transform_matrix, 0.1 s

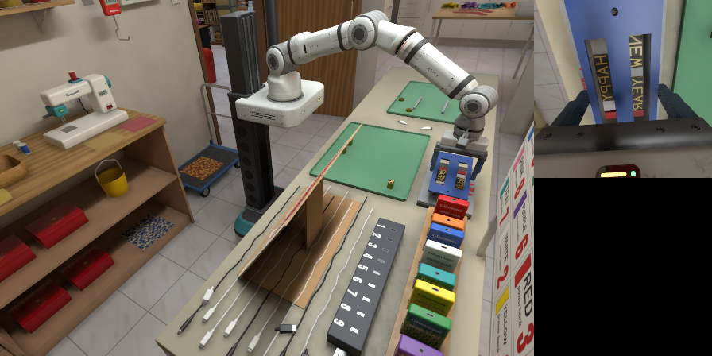R 752 -195 69, -2 1 -100, -100 -1 2, 100. Base. Camera 706 -1103 642, -47 65 -59, 84 53 -9
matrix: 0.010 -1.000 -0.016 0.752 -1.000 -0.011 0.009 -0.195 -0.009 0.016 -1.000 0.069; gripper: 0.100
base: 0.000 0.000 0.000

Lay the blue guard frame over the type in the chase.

matrix: 0.010 -1.000 -0.011 0.754 -1.000 -0.010 0.006 -0.198 -0.006 0.011 -1.000 0.054; gripper: 0.091
